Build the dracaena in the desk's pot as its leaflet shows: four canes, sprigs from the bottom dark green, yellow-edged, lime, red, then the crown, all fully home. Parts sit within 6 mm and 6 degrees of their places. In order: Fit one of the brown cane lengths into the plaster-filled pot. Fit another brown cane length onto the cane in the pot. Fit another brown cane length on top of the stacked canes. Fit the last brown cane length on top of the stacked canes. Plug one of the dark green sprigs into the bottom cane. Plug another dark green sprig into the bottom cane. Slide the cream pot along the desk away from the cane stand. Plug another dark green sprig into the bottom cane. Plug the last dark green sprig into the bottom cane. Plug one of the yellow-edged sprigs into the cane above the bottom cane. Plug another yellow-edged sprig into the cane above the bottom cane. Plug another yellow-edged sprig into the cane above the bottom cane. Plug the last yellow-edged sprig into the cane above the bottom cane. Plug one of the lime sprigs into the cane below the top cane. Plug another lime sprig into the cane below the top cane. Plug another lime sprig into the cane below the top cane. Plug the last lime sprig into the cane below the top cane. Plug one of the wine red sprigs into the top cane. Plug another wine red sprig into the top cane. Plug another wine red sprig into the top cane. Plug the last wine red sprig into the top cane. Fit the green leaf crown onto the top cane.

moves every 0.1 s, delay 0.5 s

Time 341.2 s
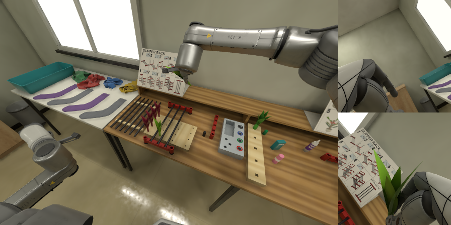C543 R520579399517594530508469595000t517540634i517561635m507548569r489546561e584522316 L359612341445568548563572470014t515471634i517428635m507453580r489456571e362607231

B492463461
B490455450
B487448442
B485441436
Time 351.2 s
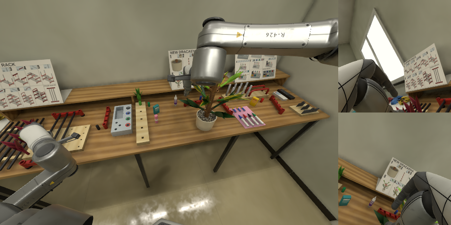C543 R514573367495596529504472596014t515529634i517572636m507547580r489543571e600517307 L358611341445568548563572470014t515471634i517428635m507453580r489456571e362607231

B480560512
B479562513
B478564513
B478565514
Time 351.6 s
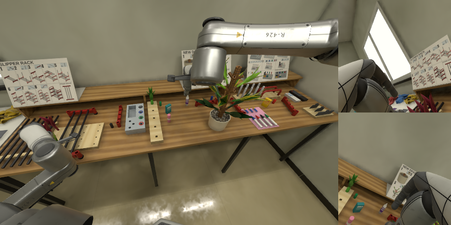C543 R515573367495596529504472596014t515529634i517572636m507547580r489543571e600517307 L358612341445568548563572470014t515471634i517428635m507453580r489456571e362607231

B478566514
B477567514
B477567514
B478566514
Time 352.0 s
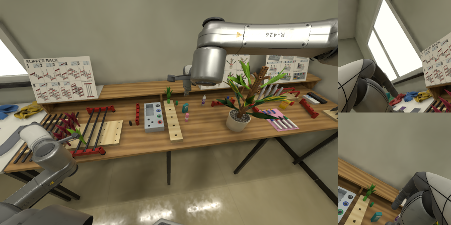C543 R515573367495596529504472596014t515529634i517572636m507547580r489543571e600517307 L358612341445568548563572470014t515471634i517428635m507453580r489456571e362607231

B478564513
B479563513
B480560512
B481557512
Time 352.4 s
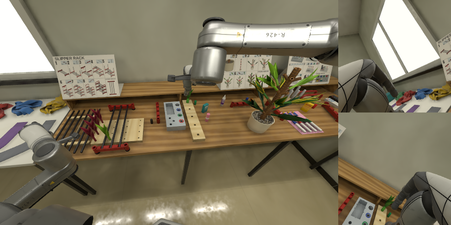C543 R515573367495596529504472596014t515529634i517572636m507547580r489543571e600517307 L359612341445568548563572470014t515471634i517428635m507453580r489456571e362607231

B482553511
B483549510
B485545509
B487540509
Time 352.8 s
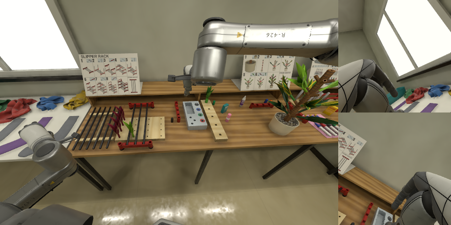C543 R515573367495596529504472596014t515529634i517572636m507547580r489543571e601517307 L359612341445568548563572470014t515471634i517428635m507453580r489456571e362607231

B489534508
B490528506
B492523504
B495517503
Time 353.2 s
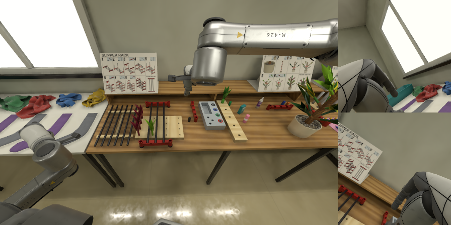C543 R515573367495596529504472596014t515529634i517572636m507547580r489543571e601517307 L359612341445568548563572470014t515471634i517428635m507453580r489456571e363607231

B497510502
hold
hold
hold
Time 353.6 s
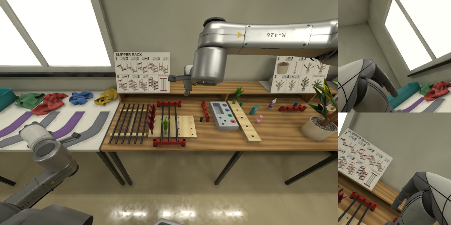C543 R515573367496596529504472596014t515529634i517572636m507547580r489543571e602517307 L359612341445569548563572470014t515471634i517428635m507453580r489456571e363608231

hold
hold
R500504500500500501500
R502510502499500502500
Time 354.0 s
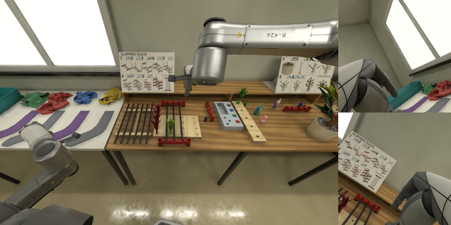C543 R515573367496596529504472596014t515529634i517572636m507547580r489543571e602517307 L359612341445568548563572470014t515471634i517428635m507453580r489456571e363608231

R505518505498499503500
R505525508497499505500 L502498499
R505534511497499506500
R505541512496499507500
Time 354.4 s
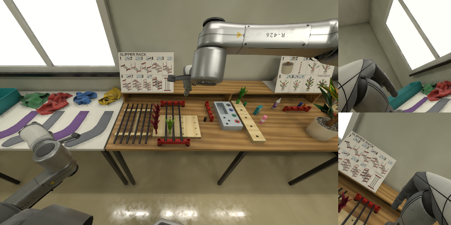C543 R515573367495596529504472596014t515529634i517572636m507547580r489543571e600517307 L358612341445568548563572470014t515471634i517428635m507453580r489456571e362607231

R505545513495499508500
R505548513495499509500
R506549512495499509500
R506550511495499509500
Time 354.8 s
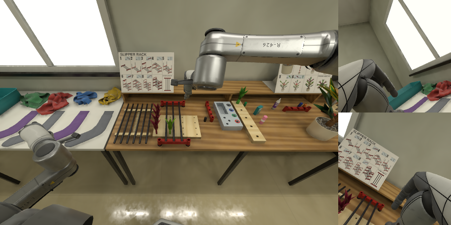C543 R516581370491596526504475597014t515529634i517572636m507547580r489543571e602523308 L359612341445568548563572470014t515471634i517428635m507453580r489456571e362607231

R504549511496499510500
R502550510496499510500
R498550508495499509500
R492549506496499508500
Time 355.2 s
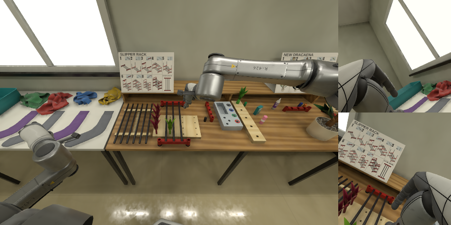C543 R517600376480596518505482598014t515529634i517572636m507547580r489543571e606538309 L359612341445568548563572470014t515471634i517428635m507453580r489456571e362607231

R486545504497499508500
R482540502497499508500
R481533500498499506500
R483526499499499504500
